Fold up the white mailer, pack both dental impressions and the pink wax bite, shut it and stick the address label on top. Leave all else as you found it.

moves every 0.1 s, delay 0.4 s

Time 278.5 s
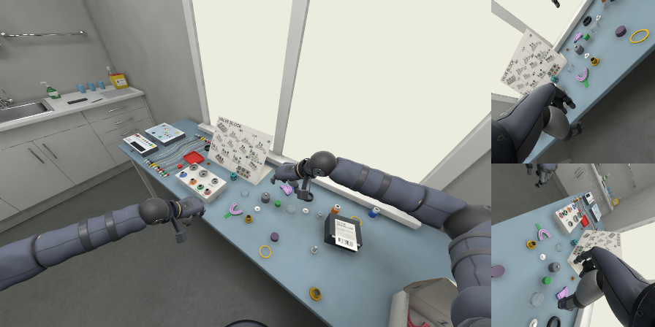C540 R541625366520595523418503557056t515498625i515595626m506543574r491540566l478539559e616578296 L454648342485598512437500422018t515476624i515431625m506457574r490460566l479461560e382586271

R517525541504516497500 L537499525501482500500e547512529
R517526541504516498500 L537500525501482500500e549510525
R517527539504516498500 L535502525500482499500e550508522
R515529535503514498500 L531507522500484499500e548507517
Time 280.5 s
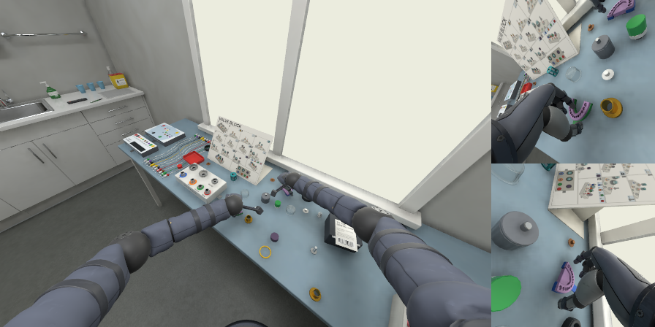C540 R556672403537591517459500591056t515498625i515595626m506543574r491540566l478539559e584598307 L487672365483599502489500401018t515476624i515431625m506457574r490460566l479461560e430605292

hold
hold
hold
Rt500504500i500496500 Lt500496500i500504500
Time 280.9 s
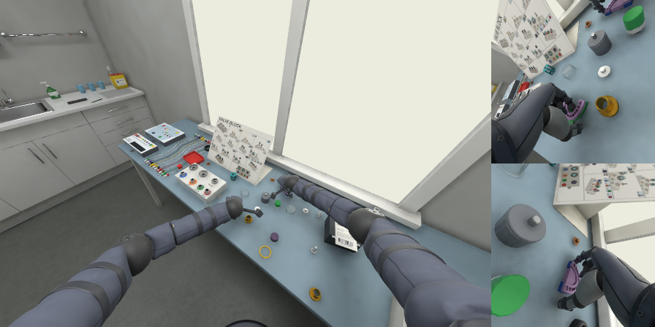C540 R556676403537591517459500591056t515498625i515595626m506543574r491540566l478539559e581599307 L488675365483599502489500401018t515476624i515431625m506457574r490460566l479461560e431607291

hold
Li500504500
Rt500503500i500496500 Lt500497500i500504500
Rt500503500 Li500504500
Rt500503500i500496500 Lt500497500i500504500
Rt500503500i500496500 Lt500497500i500504500
Rt500503500 Lt500497500i500504500
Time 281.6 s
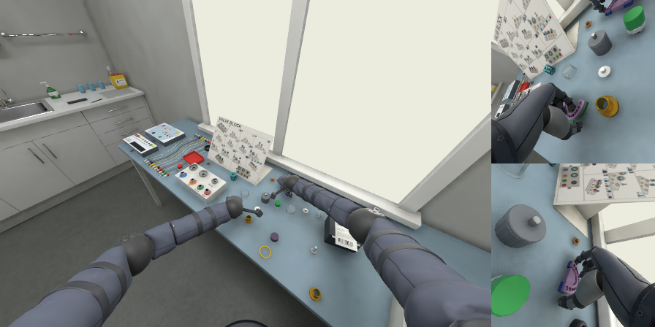C540 R556675403537591517459500591050t515502625i515591626m506543574r491540566l478539559e581599307 L487675365483599502489500401012t515473624i515434625m506457574r490460566l479461560e431607291

Rt500501500i500499500 Lt500497500
Rt500505500i500495500m500500499r499500499l501500499 Lt500498500i500503499
Rt501510500i501491500m500500497r500500497l501500497 Lt500494498i501507497m500500497r500500497l500500498
Rt501511500i501489500 Lt501490497i502511496l501500497
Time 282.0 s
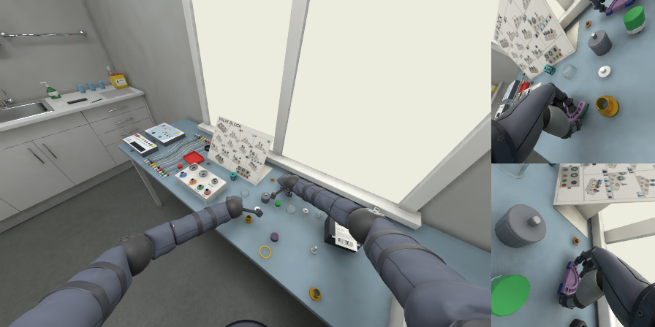C540 R556675403537591517459500591045t515505625i515587626m506543574r491540566l478539559e581599307 L487675365483599502489500401007t515470624i515439625m506457574r490460566l479461560e431607291

Rt501512500i501488500m500500497r500500497l501500497 Lm500500497r500500497
Rm500500497r500500497l501500498 Lt501489497m500500497r500500497l501499497
Rm500500497l500500498 Lm500500497r500500497
Rm500500497r500500497l500500498 Lm500500497r500500497l500500498
Lm500500497r500499497l500500498
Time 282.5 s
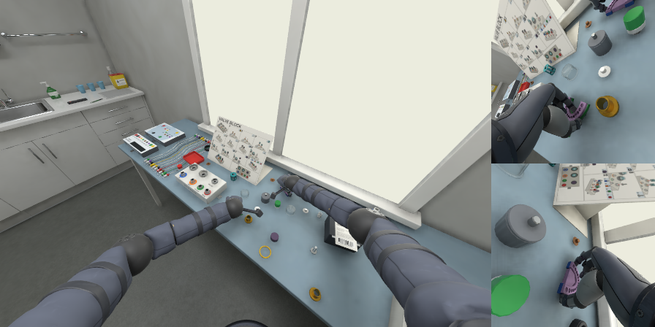C540 R556675403537591517459500591043t515506625i515586626m506543571r490540563l479539557e581599307 L487675365483599502489500401005t515469624i516441625m506456572r490460564l479461558e431607291

Rm500500497r500501497l500501498
R500498500 L500498500t502490497m500500497r500499497l500499498
R500487500m500500497l500501498 L500487500
R500474500m500501498r499501499l500501499 L500474500m500500497r500499498l500499498e491490507
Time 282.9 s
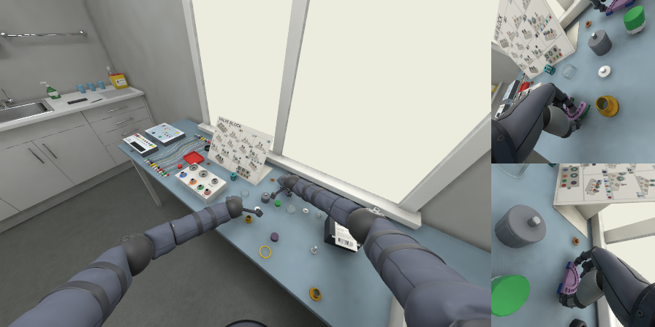C540 R556675403537591517459500591043t515506625i515585626m506543568r491540560l479539554e581599307 L487675365483599502489500401005t515469624i516441625m506456569r490460561l479460555e431607291

R500460500t500512499r499501499l500501499 L500460500e488485509
R500452500 L500452500e488483510
R500447500 L500448500m500499499r500499499e489482510
R500451500t500511500i500489499m500501499r500501499l500501499 L500451499e492482510
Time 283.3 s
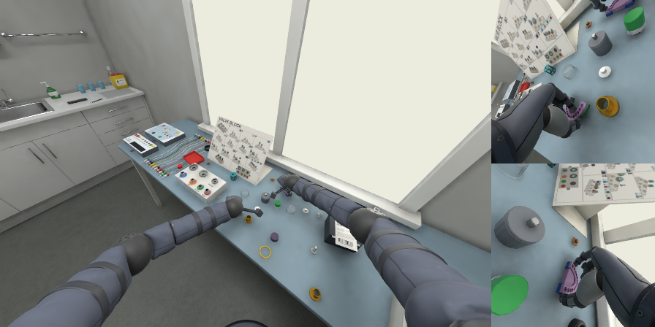C540 R556672403537591517459500591041t515507625i515584626m506544564r491541557l479540552e584598307 L487672365483599502489500401005t515468624i516441625m506456565r490459557l478459552e429605292

R500468500 L500469500
L500489500
hold
hold
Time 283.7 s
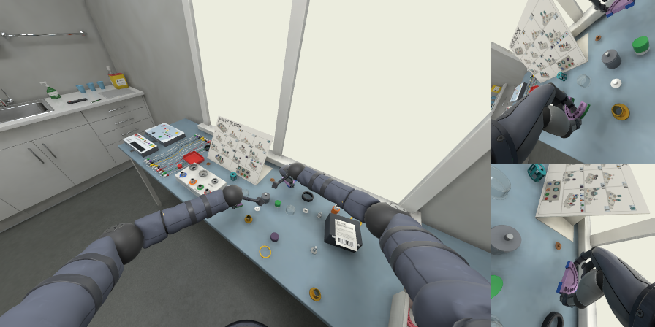C540 R556654403537591517459499591041t515508624i515584626m506544563r490542557l478541551e591592308 L487654365483599502489500401005t515468624i516441625m507456564r490458556l478459551e425599295

hold
hold
R491498479500492500500 L485498485500508500500
R483497459500485500500e530498482 L470497470500515500500
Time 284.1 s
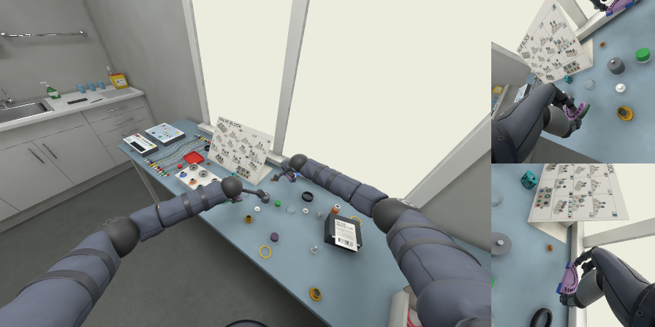C540 R556647403537591517459500591042t515508625i514584625m506545562r490542556l478542551e593589308 L487646365483599502489500401005t515468624i516441625m507455563r490457556l478459551e424597296

R480497448500482499500e534496479 L462497461500519500500
R478496448500481500500 L463497460500519500500
R479497449499481500500 L463498462499519500500
R480498451499481500500 L464498464499519500500
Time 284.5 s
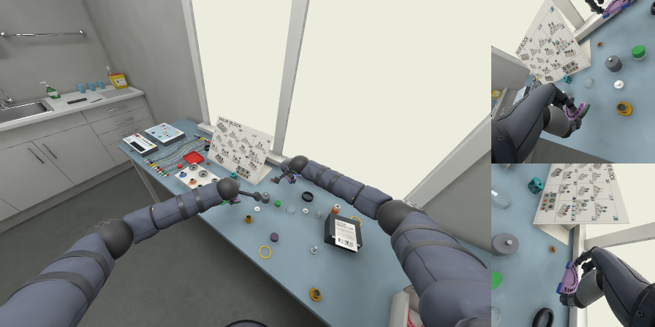C540 R552646395535591521450500587042t515508625i514584625m506545562r490542556l478542551e599589303 L481646359483598504479500402005t515468624i516441625m507455563r490457556l478459551e414597291

R480499451499481500500 L464497464500520500500e452478464
R480498450499481500500 L464497463500520500500e455474462
R479497450499481500500 L463497463499519500500e460472460
R479497450499481500500 L463497463499519500500e464470458
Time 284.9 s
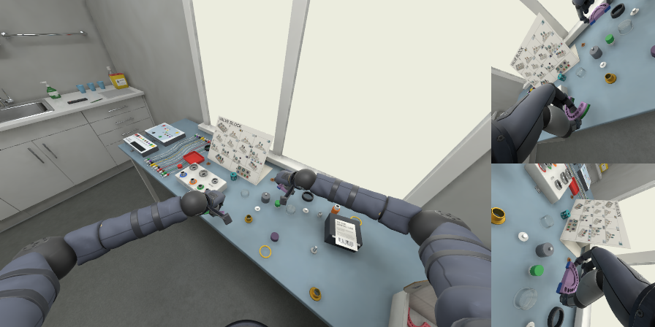C540 R545644377530591529431500572042t515508625i514584625m506545562r490542556l478542551e609588298 L469644346484598508456500410005t515468624i516441625m507455563r490457556l478459551e397594283

R480498451499481501500 L463497464499519500500
R481498451499481501500 L464497464500519500500
R481497451500481500500 L464497464500519500500t503490497i501508497
R480497451500481500500 L466498466499518500500
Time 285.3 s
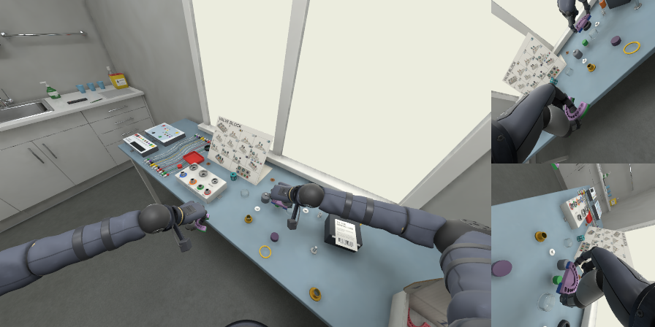C540 R536644357521591535414501550042t515508625i514584625m506545562r490542556l478542551e616586292 L454644330487598512432500426005t515468624i516441625m507455563r490457556l478459551e378584266

R480497452499481500500 L478498479499511499500
R482498456499483500500
R489499473499489500500
hold
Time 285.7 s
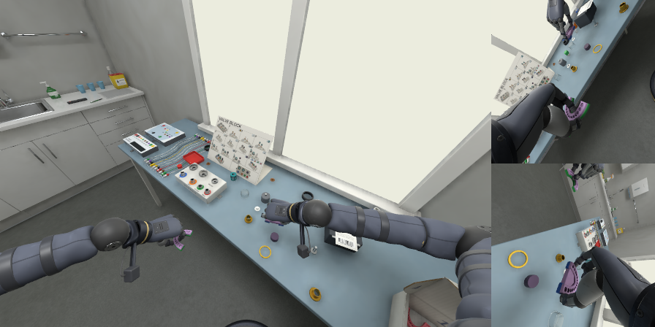C540 R528643336510591540403500524042t515508625i514584625m506545562r490542556l478542551e620584287 L439642314490598516415500448005t516468624i516441625m507455563r490457556l478459551e367571247

R500500499
hold
hold
Lt500490497 B500500507
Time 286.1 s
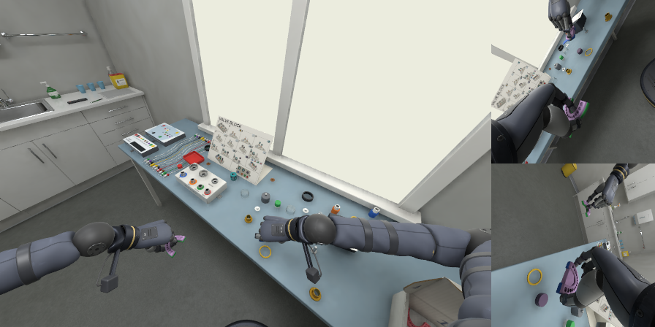C540 R522642321502591540400501504042t515508625i514584625m506545562r490542556l478542551e621584285 L435642311492599515411500454005t516468624i516441625m507455563r490457556l478459551e365567240

R500500501 B500500518
B500500532
L498500499 B500500544
R498499500 B500500555
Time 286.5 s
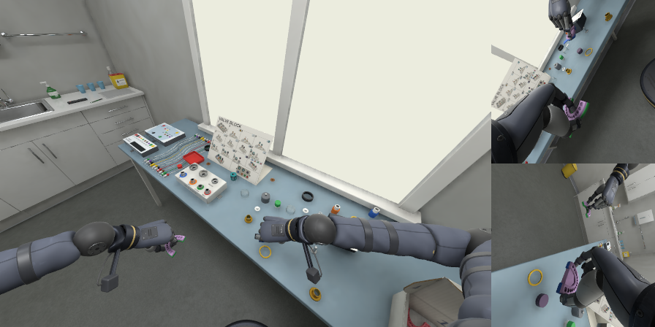C540 R522642321502592540400500504042t515508625i514584625m506545562r490542556l478542551e622584285 L435642311492599515411500454005t516468624i516441625m507455563r490457556l478459551e365567241

B500500564
L500500499 B500500570
Rt499511499i502489499r500501500 L500500499 B500500575
B500500578
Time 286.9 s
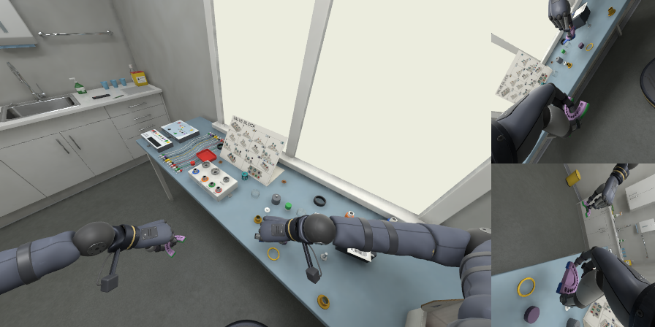C540 R522642321502592540400500504042t515508625i514584625m506545562r490542556l478542551e623584283 L435642311492599515411500454005t515468623i516440625m507455563r490457556l478459551e365567243

R499500499 B500500578
B500500575
B500500571
B500500565
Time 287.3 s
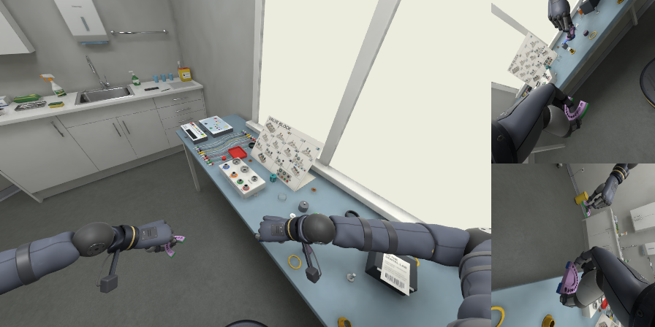C540 R521642321502592540400500504042t514507624i516584625m506545562r490543556l478542551e621584285 L435642310492599515411500454005t515468623i516440625m507455563r490457556l478459551e365566240

Rt502512500i500490500 B500500556
R501500500 B500500545
B500500533
R502500500 B500500520
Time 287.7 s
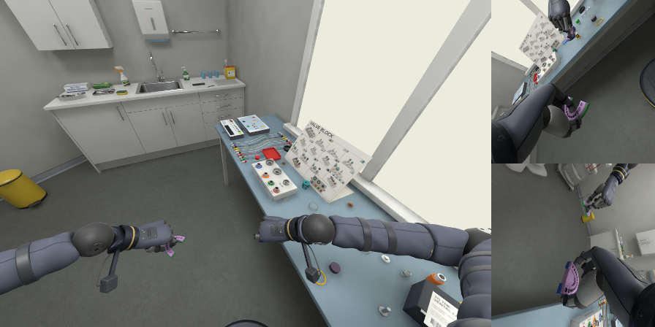C540 R521642321502592540400501504042t513507624i516584625m506545562r490543556l478542550e623584283 L435642310492599515411500454005t515468623i516440625m507455563r490457556l478459551e366566243

L501500501 B499500508
L502500501 B494500501
B485500499
B474500499
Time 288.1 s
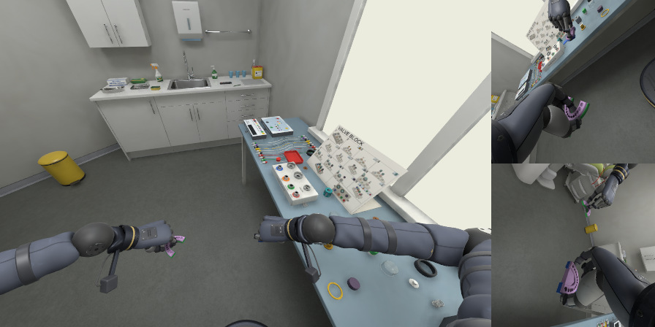C540 R521642321502592540400501505042t515508624i515585626m506545562r490543556l478542550e622584285 L435642310492599515411500454005t515468623i516440625m507455563r490457556l478459551e365566241

R500498496501500500500 B463500500
B454500500
R501498497 B447500500
B441500500
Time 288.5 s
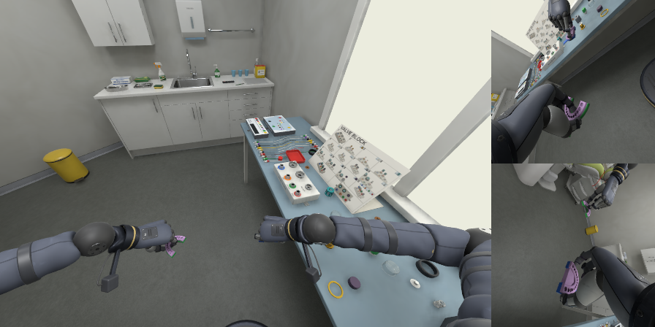C540 R522642320502592540400501505042t515508624i515585626m506545562r490543556l478542550e621584285 L435642310492599515411500454005t515468623i516440625m507455563r490457556l478459551e365566240

B436500500
B432500500
B431500500
B431500500
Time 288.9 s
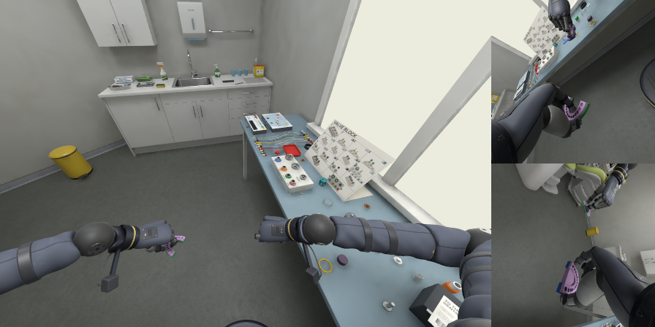C540 R522642321502592540400501505042t515508624i515585626m506545562r490543556l478542550e621584288 L435642311492599515411500454005t515468623i516440625m507455563r490457556l478459551e365567244

B433500500
L500500501 B436500500
B441500501
B448500501
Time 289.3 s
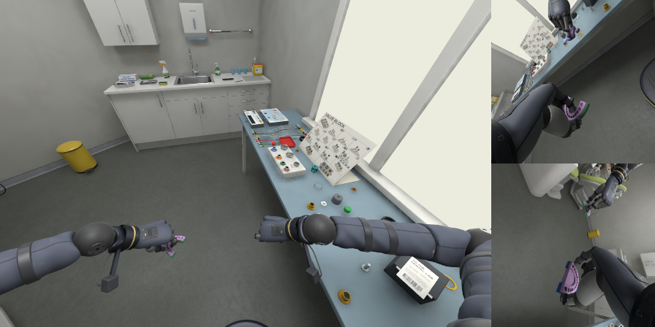C540 R522642321502591540400500505042t515508624i515585626m506545562r490543556l478542550e621584289 L435642311492599515411500454005t515468623i516440625m507455563r490457556l478459551e365567244

B456500500
B465500500
B475500500
B486500500
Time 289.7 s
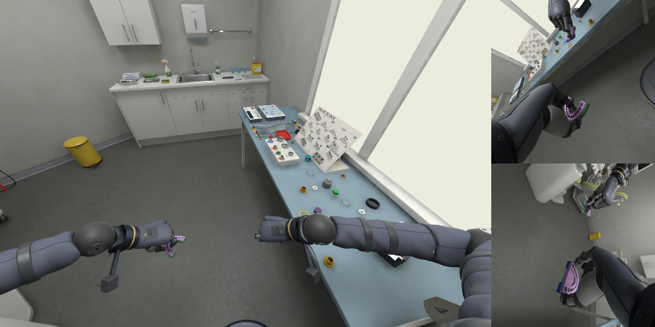C540 R522642321502591541400500505042t515508624i515585626m506545562r490543556l478542550e621584286 L435642311492598515411500454005t515468623i516440625m507455563r490457556l478459551e365567241

B495500499
B500500495
B501500488
B500500479
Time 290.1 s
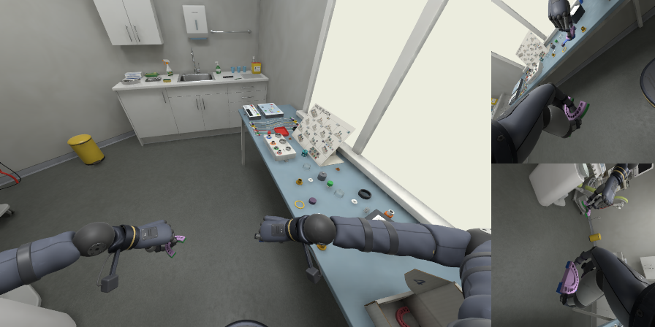C540 R522642321502591541400500505042t515508624i515585626m506545562r490543556l478542550e621584287 L435642311492598516411500454005t515468623i516440625m507455563r490457556l478459551e365567242

B500500472
B500500465
L501500500 B500500459
L501500501500501500500 B500500453
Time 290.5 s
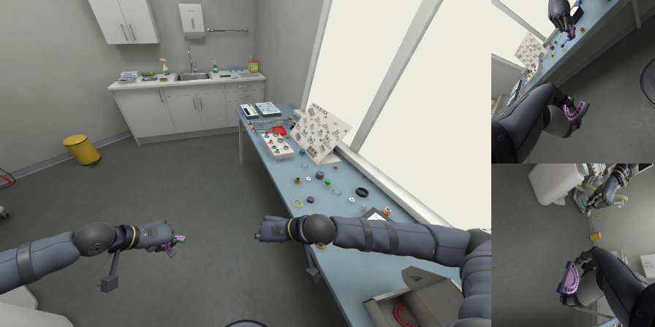C540 R522642321502592540400501505042t515508624i515585626m506545562r490543556l478542550e622584285 L435642310492599515411500454005t515468623i516440625m507455563r490457556l478459551e365567240

R501500500 L501500501 B500500447
B500500441
B500500436
B500500431
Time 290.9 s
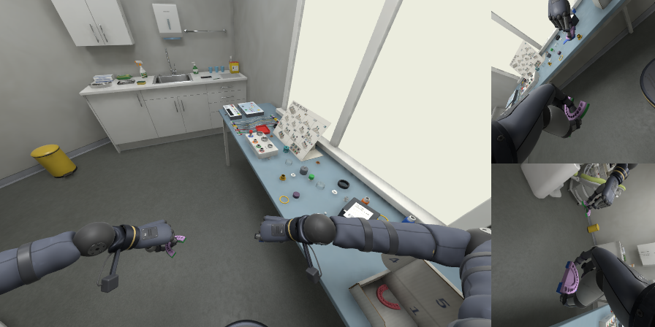C540 R522642321502591540400501505042t515508624i515585626m506545562r490543556l478542550e620584287 L435642311492599515411500454005t515468623i516440625m507455563r490457556l478459551e365567238

B500500427
B500500423
B500500420
B500500418
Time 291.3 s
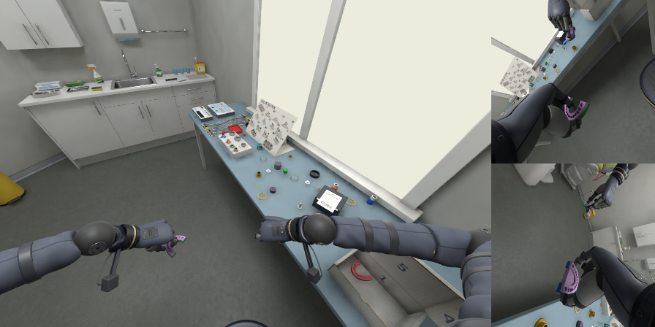C540 R522642321502591540400500505042t515508624i515585626m506545562r490543556l478542550e620584288 L435642311492599515411500454005t515468623i516440625m507455563r490457556l478459551e365567237

B500500416
B500500414
R501500500500501500500 B500500413
B500500414
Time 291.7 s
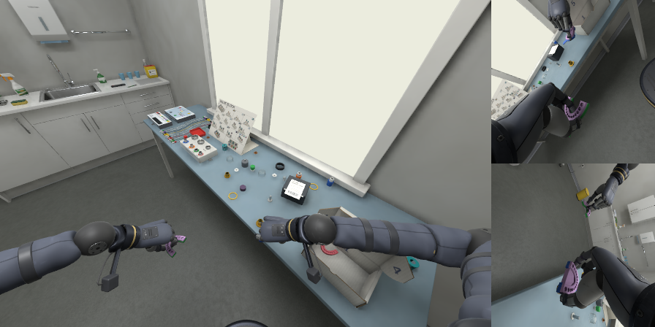C540 R522642321502591540400500505042t515508624i515585626m506545562r490543556l478542550e620584289 L435642311492599515411500454005t515468623i516440625m507455563r490457556l478459551e365567236

B500500415
B500500416
B500500417
B500500420
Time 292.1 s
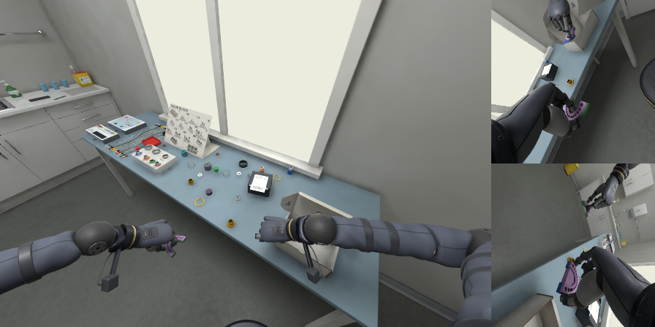C540 R522642321503591540400500505042t515508624i515585626m506545562r490543556l478542550e620584289 L435642311492599515411500454005t515468623i516440625m507455563r490457556l478459551e364567236

B500500423
R499499499 B500500427
B500500431
B500500436
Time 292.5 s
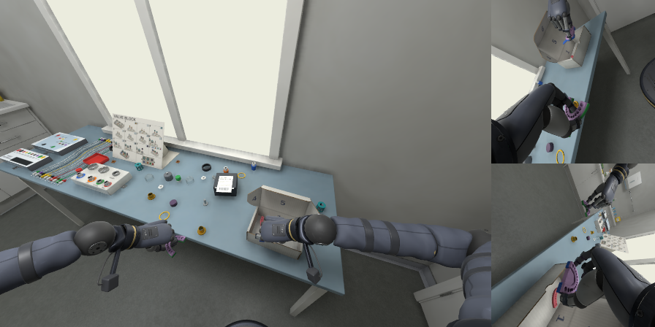C540 R522642321503592540400500505042t515508624i515585626m506545562r490543556l478542550e620584288 L435642311492599515411500454005t515468623i516440625m507455563r490457556l478459551e364567237

R500500500 B500500442
B500500447
B500500453
B500500460
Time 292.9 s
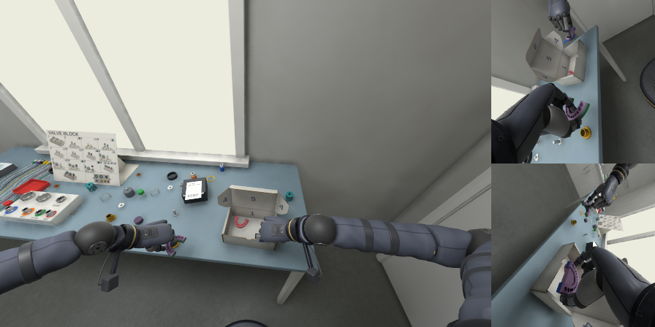C540 R522642321502592540400500505042t515508624i515585626m506545562r490543556l478542550e622584285 L435642311492599515411500454005t515468623i516440625m507455563r490457556l478459551e365567241

R499500500 B500500467
B500500473
R499500500500499500500 L499500499 B500500480
B500500488
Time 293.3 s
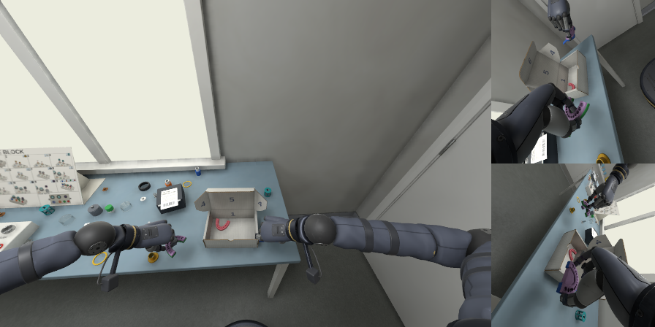C540 R522642321502592540400500505042t515508624i515585626m506545562r490543556l478542550e621584287 L435642311492599515411500454005t515468623i516440625m507455563r490457556l478459551e365567239

L499500499
hold
R499499500
hold
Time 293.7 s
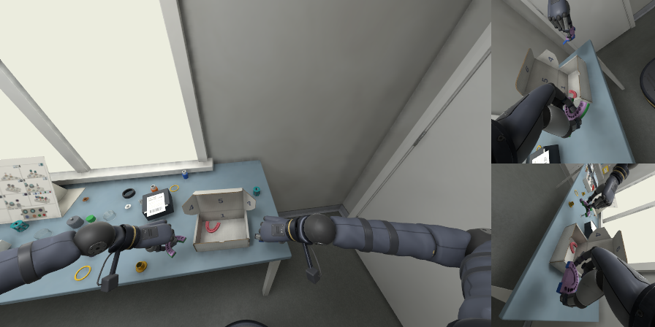C540 R522642321502592540400500505042t515508624i515585626m506545562r490543556l478542550e621584285 L435642311492599515411500454005t515468623i516440625m507455563r490457556l478459551e365567241

hold
hold
R485503508500508500500 L491504511
R469506516500515500500 L482509522
